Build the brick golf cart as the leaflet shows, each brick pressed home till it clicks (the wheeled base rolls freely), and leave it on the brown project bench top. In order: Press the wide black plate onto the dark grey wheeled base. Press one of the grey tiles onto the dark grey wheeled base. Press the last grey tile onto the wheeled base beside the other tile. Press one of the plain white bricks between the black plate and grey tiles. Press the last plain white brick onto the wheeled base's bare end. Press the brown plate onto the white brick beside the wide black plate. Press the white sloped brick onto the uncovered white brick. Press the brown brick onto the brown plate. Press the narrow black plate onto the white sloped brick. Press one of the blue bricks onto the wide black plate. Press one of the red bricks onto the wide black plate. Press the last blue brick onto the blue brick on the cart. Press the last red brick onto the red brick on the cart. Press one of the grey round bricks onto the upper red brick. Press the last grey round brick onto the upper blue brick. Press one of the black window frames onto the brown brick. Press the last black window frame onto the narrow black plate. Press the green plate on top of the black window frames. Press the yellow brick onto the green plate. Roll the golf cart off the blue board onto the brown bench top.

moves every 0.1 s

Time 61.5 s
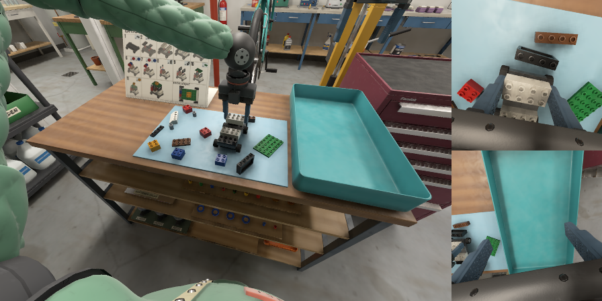C546 R594536391500600500599500488110e669512294 L509594377500600500595500469063e392495353

L499502499500500500500
hold
hold
hold
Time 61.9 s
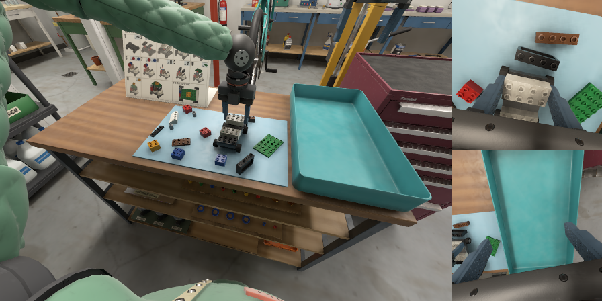C546 R594536390500600500599500489110e669512294 L509594377500600500595500469063e392495353

L499500499
L500501499
L500504499
L499508499
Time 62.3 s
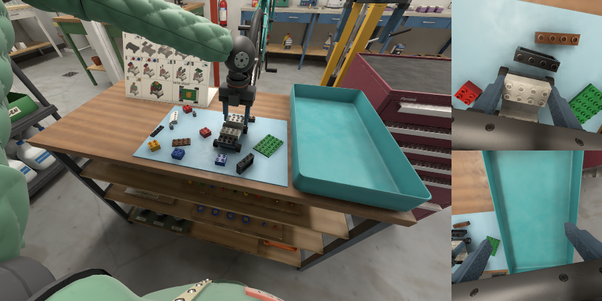C546 R594536391500600500599500489110e669512294 L509596377500600500595500469063e392496354

L499510499
L499511499
L499507499
L499501500
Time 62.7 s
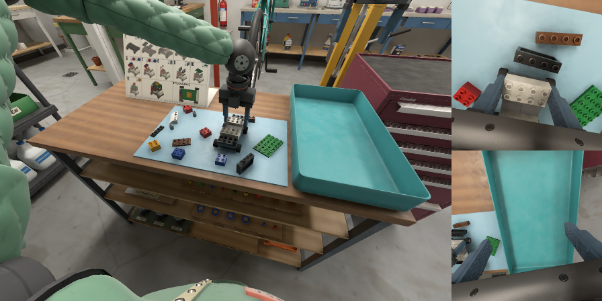C546 R594536391500600500599500488110e669512294 L509597377500600500595500469063e392497355

L499500499
L499500499
hold
hold
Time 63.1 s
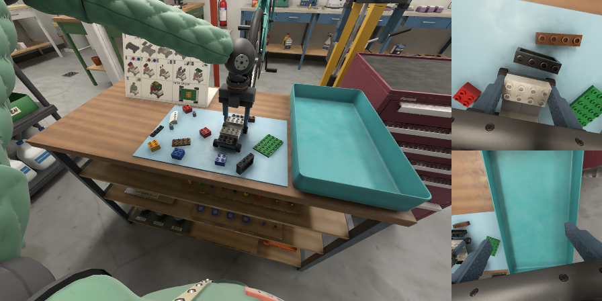C546 R594536391500600500599500489110e669512294 L509596377500600500595500469063e392497354

hold
hold
hold
L499500499500500500510
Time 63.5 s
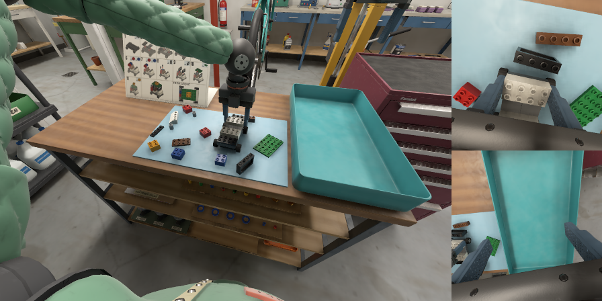C546 R594536391500600500599500489110e669512294 L509596377500600500595500469063e392497354

hold
hold
hold
L499491499e502499500
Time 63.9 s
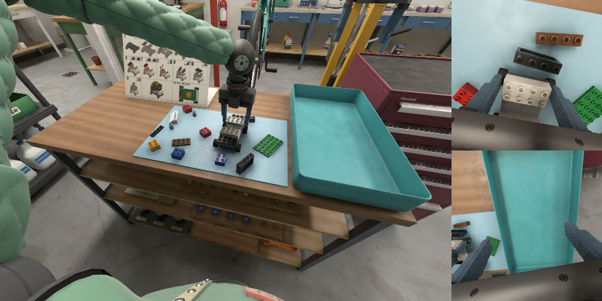C547 R594536391500600500599500489110e669512294 L509597377499600500595500469073e392497354

L499477499e500493496
L494472497500499500500e495492493
L484479493500496500500e486495491
L468489488500492500511e472499487
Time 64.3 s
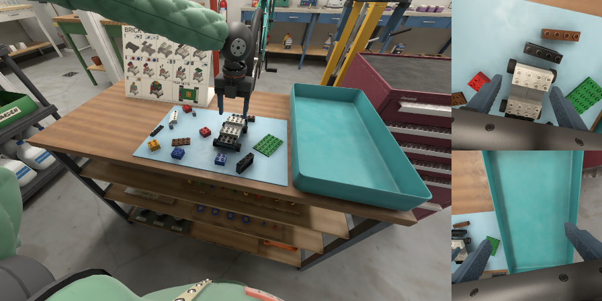C546 R594535390500600500599500488110e668511294 L504587375500600500596501473073e388492350

L452494483500487499500e458501479
L441496479500484499500e448504471
L437498477500484500500e446508468
L439504478500484501500e447512468
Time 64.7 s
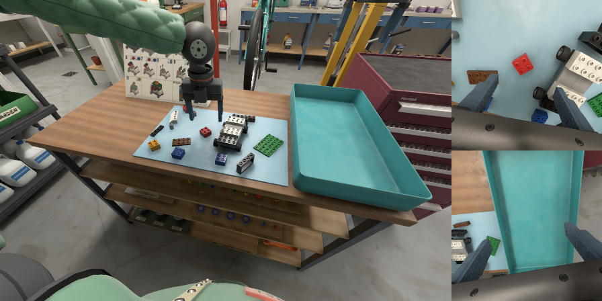C546 R594535391500600500599500489110e669512294 L480587367501600501600499495084e366493337

L441516479499484501500e450518470
L450526481499487501500e458530479
L464530486500491501500e467540491
L479526492500495500500e481532499
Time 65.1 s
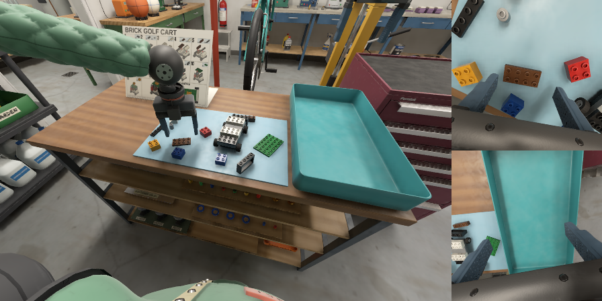C546 R594535391500600500599500488110e669512294 L462598361500600500599500512084e347504326

L492513497e494515503
Le501504504
L501498498500500501500
hold
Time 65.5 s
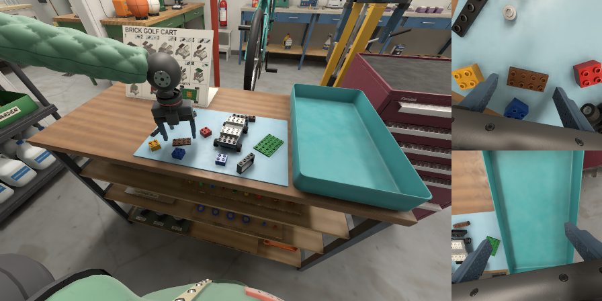C546 R594535391500600500599500488110e669512294 L461600360500600500599500513084e345508326

hold
L499499500
hold
L500499500
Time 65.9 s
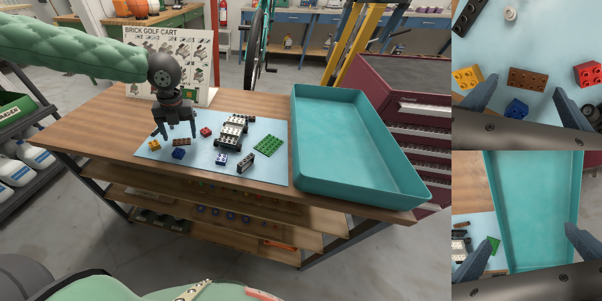C546 R594535391500600500599500488110e669512294 L461600360500600500599500513084e345508326

L500499500
hold
hold
L499507499500499500500
L499514499
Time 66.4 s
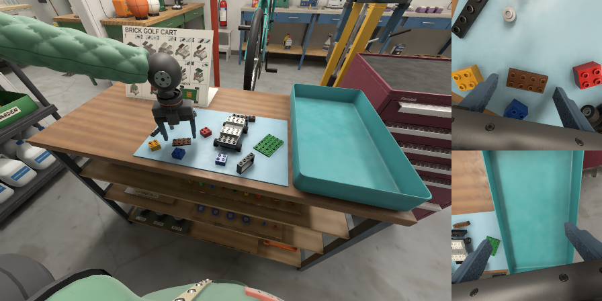C546 R594535391500600500599500489110e669512294 L461601361500600500599500513084e345508327

L500513499500499500500
L500507499500499500460e502512508
L500502499500500500460
L499500499501500499460
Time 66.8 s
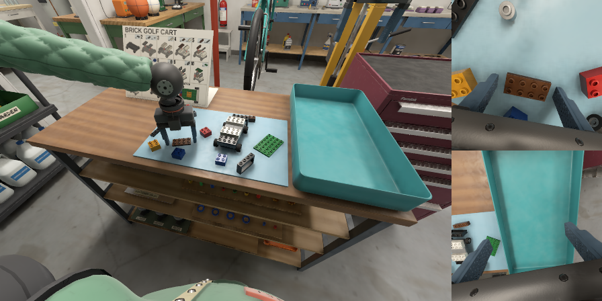C546 R594536391500600500599500488110e669512294 L461605361500600499599501514074e345512328

L500499499501500500460
L500499499500500500490
L500499499500500500490
L499498499500500500490
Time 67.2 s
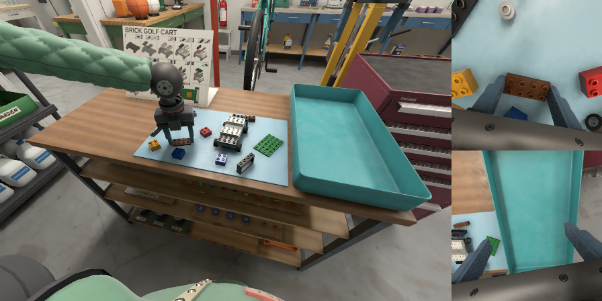C546 R594536391500600500599500488110e669512294 L461605361500600500599500514063e345512328

L499493499
L501486499
L510475499500503500500
L521465500500507500500
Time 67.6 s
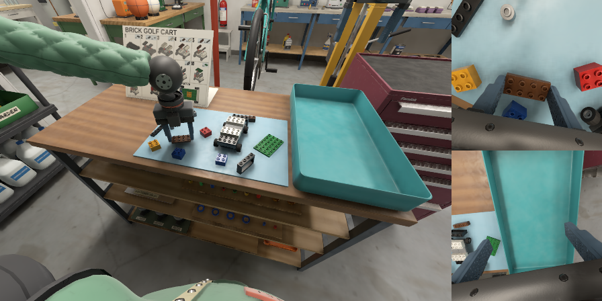C546 R594535391500600500599500489110e670512294 L462600361500600500599500513063e345510328

L537462500500511500500e533475520
L550465500500515500500e545473528
L554479501500516500500e550480533
L555491500500517500500e552489535
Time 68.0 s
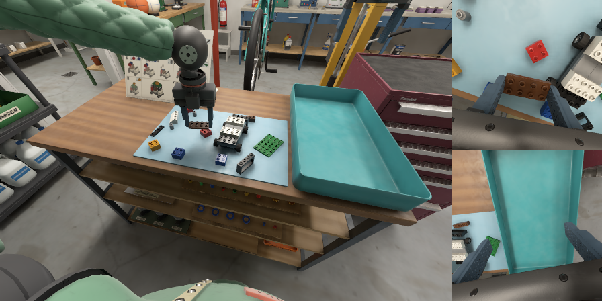C546 R594536391500600500599500488110e669512294 L481587361499600500600501492063e362499338

L551500500500516499500e550496533
L548503500500515499500e548500531
L535505500500511499500e537503524
L521507499500507499500
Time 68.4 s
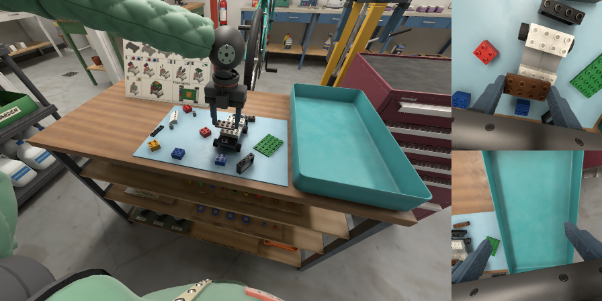C546 R594536391500600500599500489110e669512294 L501588361499600500596501472063e380497348

L509507499
L502505499
L499503499
hold
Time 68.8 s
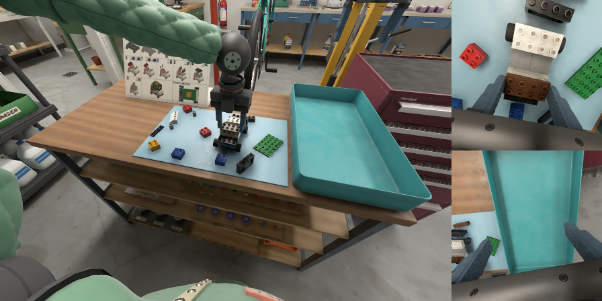C546 R594536391500600500599500489110e669511294 L504591361500600500595500469063e383498351

hold
hold
hold
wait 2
L498498498
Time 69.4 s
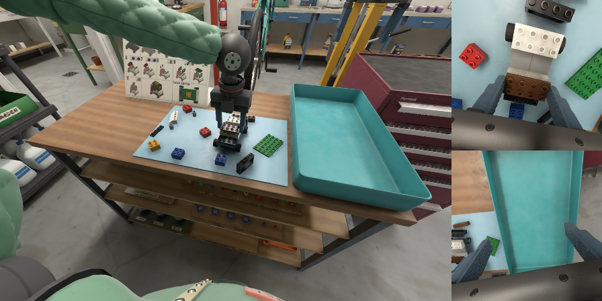C546 R594536391500600500599500488110e669512294 L503591361500600500595500469063e383498351

hold
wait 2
L499500500
hold
L499500500500499500500
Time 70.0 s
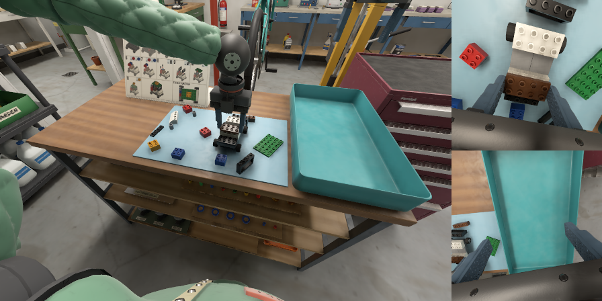C546 R594536391500600500599500489110e669512294 L503591361500600500595500469063e383498351

L499500500
L499502499
L499505499
L499509499
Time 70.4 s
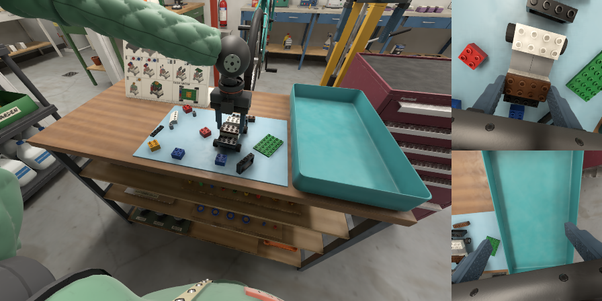C546 R594536391500600500599500489110e669512294 L503592361500600500595500470063e383499351

L499511499
L499506499500500500500
L499500499
hold
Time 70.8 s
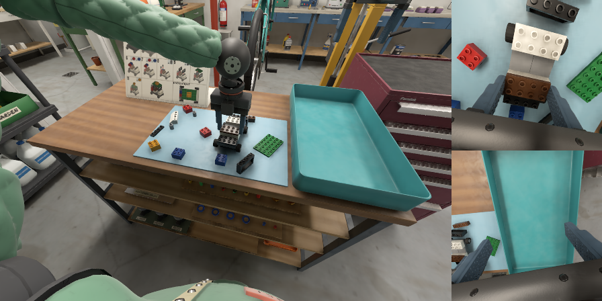C546 R594536391500600500599500488110e669512294 L503593361500600500595500470063e383499352

L499499499
hold
hold
hold
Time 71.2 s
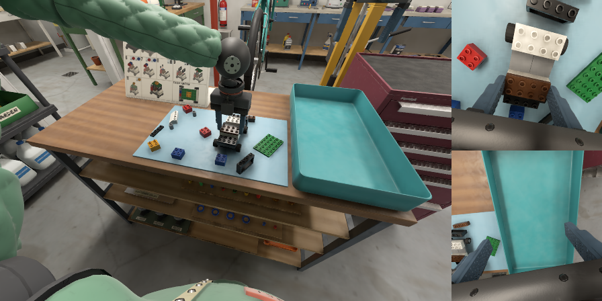C546 R594536391500600500599500489110e669512294 L503592361500600500595500470063e383499351

hold
hold
L499499499500500500510
L499499499500500500508
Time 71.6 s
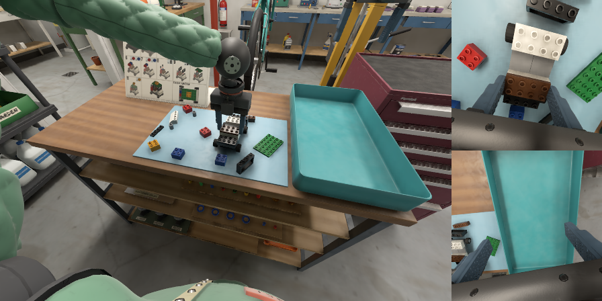C546 R594536391500600500599500489110e669512294 L503592361500600500595500470063e383499351

hold
hold
L499495499e503499501
L499487499e502496499
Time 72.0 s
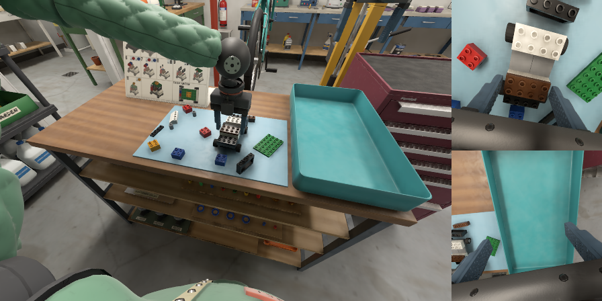C546 R594536391500600500599500488110e669512294 L503592361500600500595500470071e383499351

L495483502500503500500e496498497
L486487507500508500500e487505496
L474491514500514500500e476513493
L462493521500521500500e467519490
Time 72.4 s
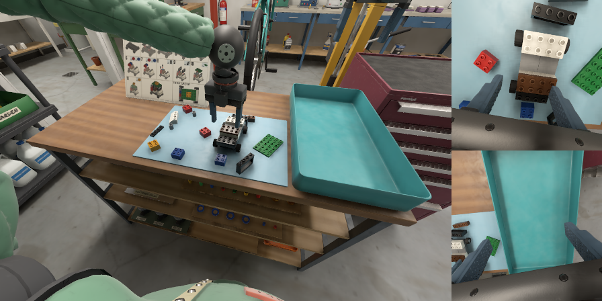C546 R594536391500600500599500489110e668512294 L499587364500600500593500462071e376499348

L455494526500526500500e462522487
L452495527500527500500e461522485
L452499526500527500500e465523485
L453503526500527500500e468524485
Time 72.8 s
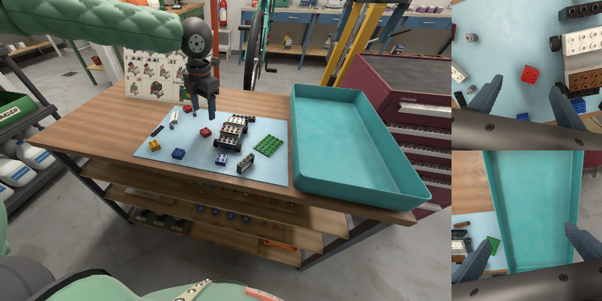C546 R594536391500600500599500489110e669512294 L479586376500600500569499427071e359508340

L453508526501527500500e471525486
L453510527501527500500e474526487
L454512526500527501500e478524489
L455514525500526501500e481521489
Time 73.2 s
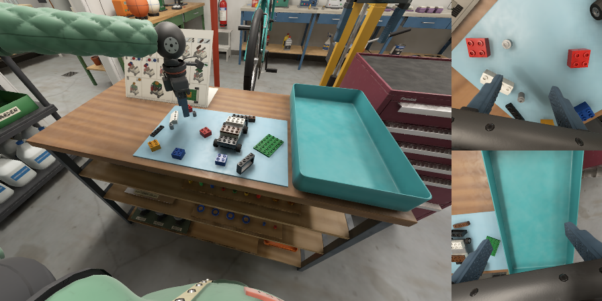C546 R594536391500600500599500488110e669512294 L459590388500600499534499406071e346518332

L464514521501521500500e486517492
L474515514501515500500e491515496
L486511507501509500500e498509501
Le503504504
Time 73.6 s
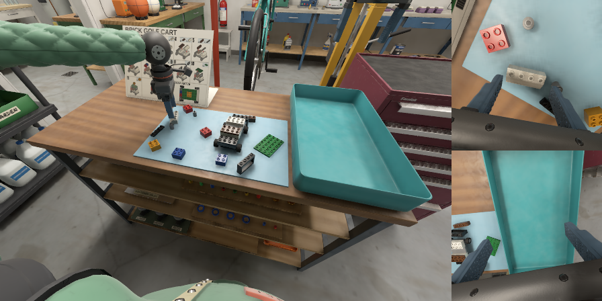C546 R594536391500600500599500489110e670512294 L447597395500600500511500401071e341524328

L500499500
hold
hold
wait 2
L501498499
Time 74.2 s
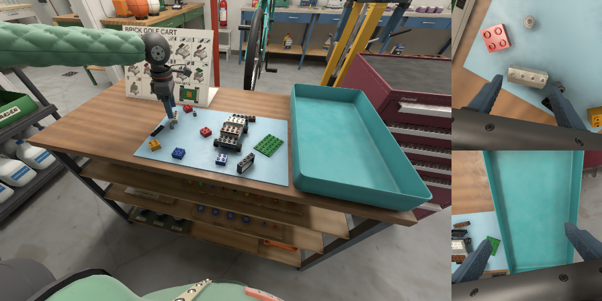C546 R594535391500600500599500489110e669512294 L447596395500600500511500401071e340523328

L502498499
hold
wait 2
L500499499500500500503
hold
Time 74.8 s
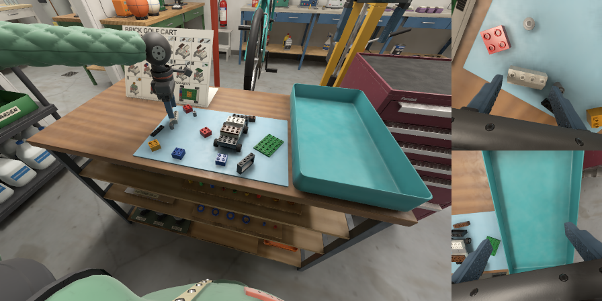C546 R594535391500600500599500489110e669512294 L447596395500600500511500401071e341523329

L500505499
L500516499
L499520499
L499515499
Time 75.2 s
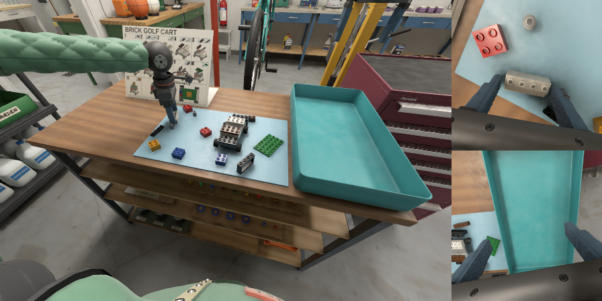C546 R594535391500600500599500488110e669512294 L447603395500600500511500401074e341526329

L500507499500499500460
L500501499500499500460
L500499499500500500460
L500499499500500500460
L500499499500500500490
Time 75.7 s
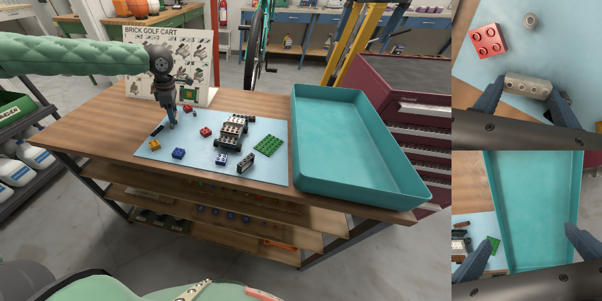C546 R594535391500600500599500488110e669512294 L447604395500600500512500401063e341527330

L500498499500500500490
L500495499500500500490
L500490499
L504484498500504500500e507492505
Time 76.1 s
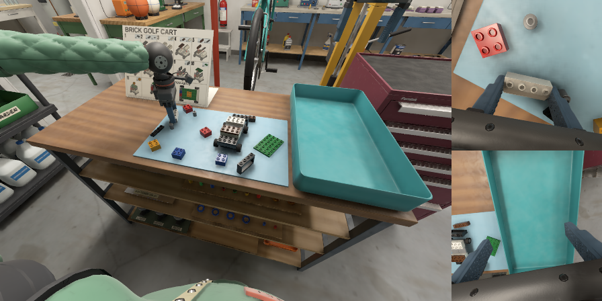C546 R594535391500600500599500489110e669512294 L447602395500600500511500401063e341526330

L510480496500510500500
L520479493500518500500
L530481490500527500500
L536484488500533500500e524490521
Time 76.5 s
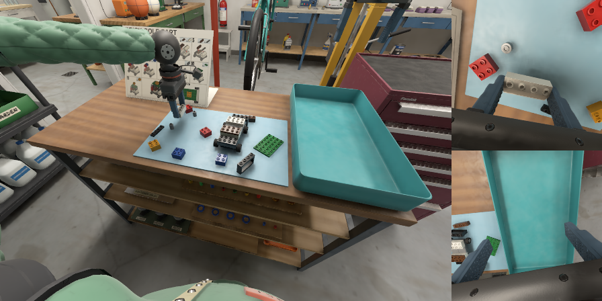C546 R594535391500600500599500488110e669512294 L457594392500600500479500402063e345522333

L538486487500535500500
L537486487500535500500
L536487488500534500500
L537487488500534500500e529494522
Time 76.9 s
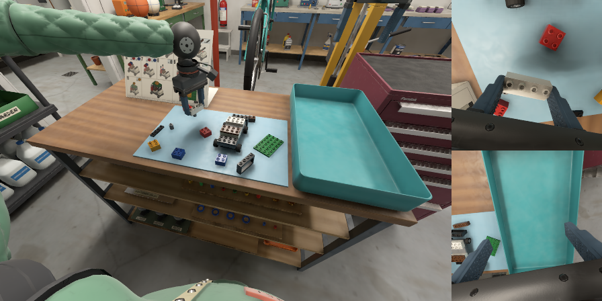C546 R594536391500600500599500488110e669512294 L473589387500600500433499426063e355519341

L538489488500535499500e531494522
L537491488500534499500e529498521
L537494487500535500500e530501522
L536497487500535500500e532503522
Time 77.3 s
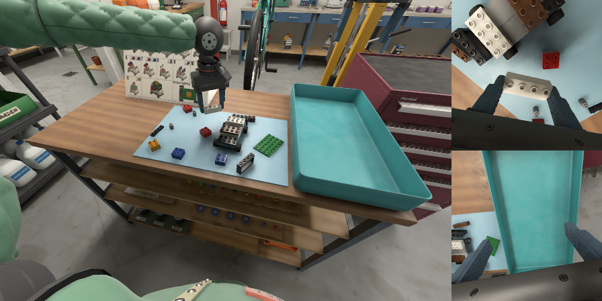C546 R594535391500600500599500489110e669512294 L489586382499600500405499469063e367516349

L536499488500534499500e531504521
L536501488500534499500e532506521
L534502489500532499500e532508520
L528503490500528500500e528508517
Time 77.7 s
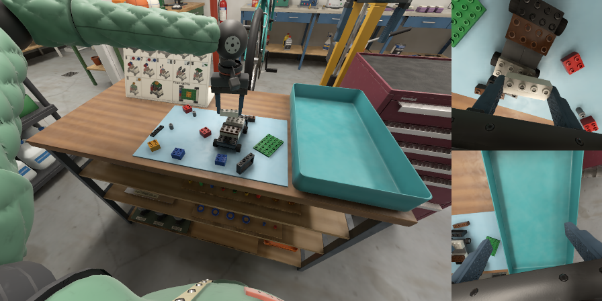C547 R594536390500600500599500489110e669512293 L504587378500600500402500517063e379517357

L519503493500519500500e519506512
L510504495500511499500
L503504497
L499504499
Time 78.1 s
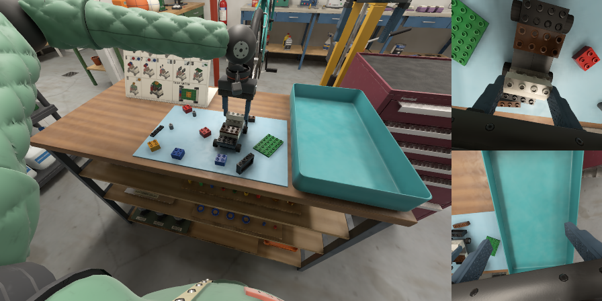C547 R594536390500600500599500489110e669511294 L508589376500600500405500531063e384518359

hold
hold
hold
hold
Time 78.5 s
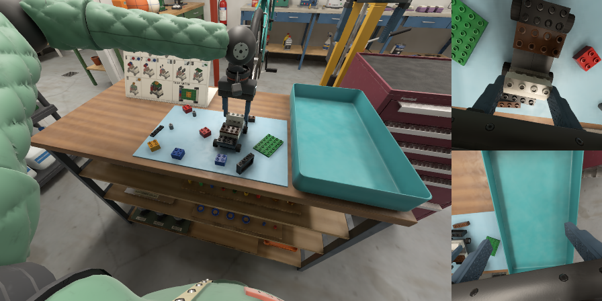C547 R594536390500600500599500488110e669512293 L508590376500600500405500531063e384519360

hold
L498498499
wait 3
L499499498
L498500498
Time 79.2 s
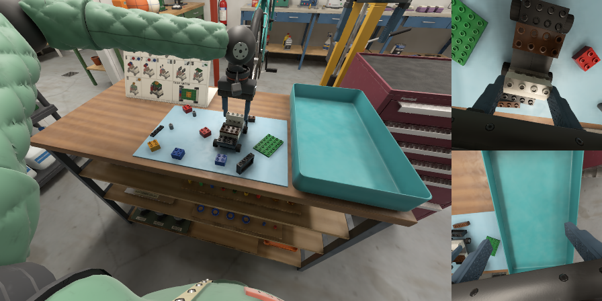C547 R594536390500600500599500489110e669512293 L508590376500600500405500531063e384519359

hold
L499500499
L499502499
L499506499
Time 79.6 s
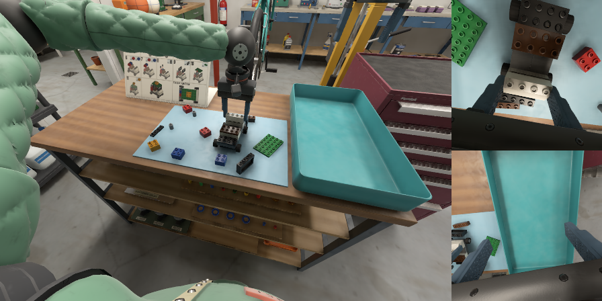C546 R594536390500600500599500489110e669512294 L508591376500600500405500531063e384519360

L499509499
L499511498
L499507499
L499500499
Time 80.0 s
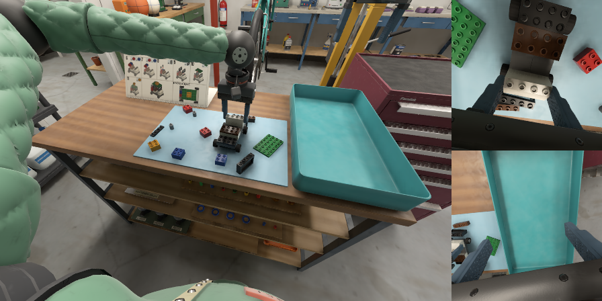C546 R594536391500600500599500489110e669512294 L508592376500600500405500531063e384520360

L499499499
hold
hold
hold
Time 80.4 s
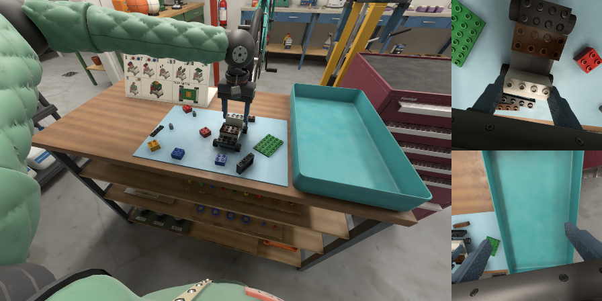C547 R594536390500600500599500489110e669511293 L508592376500600500405500531063e384520360

hold
hold
hold
hold
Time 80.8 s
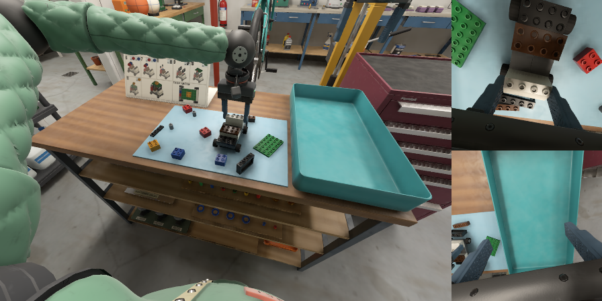C546 R594536390500600500599500489110e669512294 L508592376500600500405500531063e384520360

hold
L499499499500499500510
hold
L499499499500500500500
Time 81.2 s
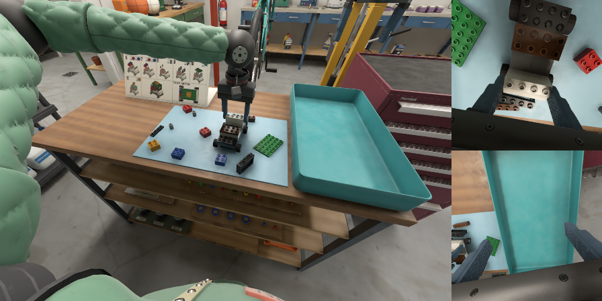C546 R594536390500600500599500489110e669512294 L508592376500600500405500530063e384520360

hold
L499498499
L499486499e503495500
L500472500e504488498
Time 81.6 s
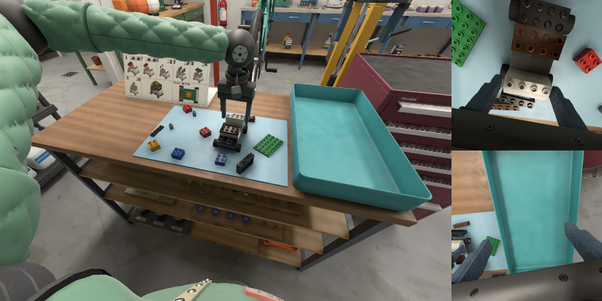C547 R594536390500600500599500489110e669512293 L508590376500600500405500530073e384519359

L511473514500496500500e516490504
L525487531500491500511e531499513
L530509538500489500500e537509518
L526527534500490500500e534517518
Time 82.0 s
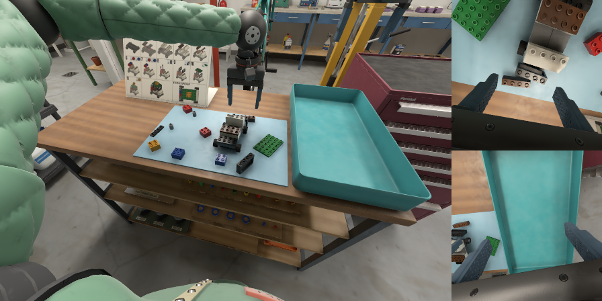C546 R594536391500600500599500488110e669512294 L517585387500600499402500520084e393516363

L516527522501494500500
L505515507
L499505499501499499500
hold
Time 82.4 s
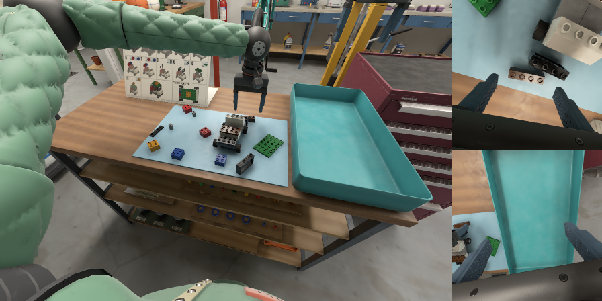C547 R593536390500600500599500489110e669511293 L521593392500600500401500515084e398520365

hold
L499500499
hold
L499506499
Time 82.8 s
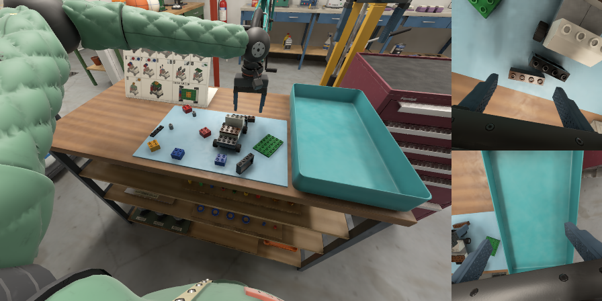C547 R594536390500600500599500488110e669512293 L521593392500600500401500514084e398520366

L499513499
L499520499
L499522500e507512505
L499518499e506509504
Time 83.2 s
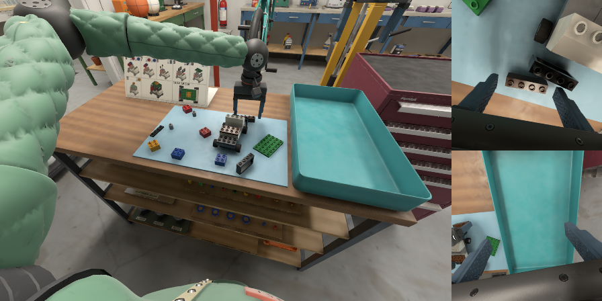C547 R594536390500600500599500489110e669511293 L521602392500600500401500514084e399524367

L499509499e506510504
hold
hold
L499499499500500500460
